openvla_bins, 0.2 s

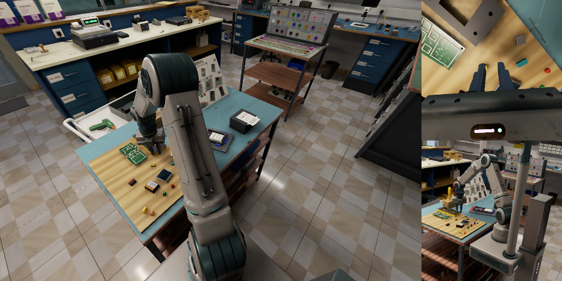R -253 52 827, 1 71 70, 100 -7 6, 21. Base. Camera 703, 0 -71 -70

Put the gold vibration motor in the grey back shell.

116 139 126 128 128 129 48 128 128 128
